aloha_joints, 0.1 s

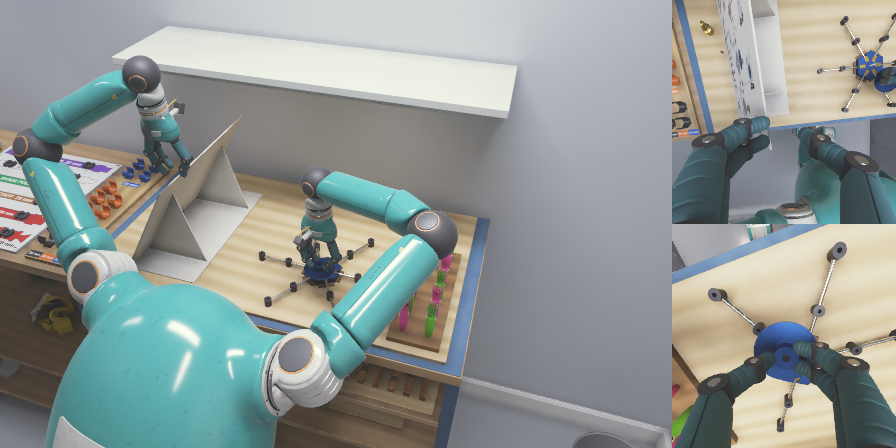R joints 137 54 -88 106 111 -83 -6, 455 -48 97, 2 1 -100, 9 100 1, 17, tips 0 -17 145, 12 17 146, -12 17 146. L joints 166 91 -85 110 -51 115 -29, 357 269 326, 14 0 -99, 0 -100 0, 30, tips 0 24 145, 12 -23 146, -12 -23 146. Torso joints 370. Base. Camera -406 -554 975, 70 38 -60, 47 -88 0
[2.902, 1.597, -1.483, 1.916, -0.891, 2.006, -0.509, 0.24, 0.000, 0.024, 0.145, 0.012, -0.023, 0.146, -0.012, -0.023, 0.146, 2.384, 0.944, -1.531, 1.854, 1.945, -1.457, -0.100, 0.13, 0.000, -0.017, 0.145, 0.012, 0.017, 0.146, -0.012, 0.017, 0.146, 0.370, 0.000, 0.000, 0.000]

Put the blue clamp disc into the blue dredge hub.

[2.901, 1.597, -1.483, 1.916, -0.891, 2.006, -0.510, 0.24, 0.000, 0.024, 0.145, 0.012, -0.023, 0.146, -0.012, -0.024, 0.146, 2.370, 0.870, -1.524, 1.692, 1.939, -1.491, -0.182, 0.02, 0.000, -0.003, 0.139, 0.012, 0.007, 0.142, -0.012, 0.006, 0.142, 0.370, 0.000, 0.000, 0.000]
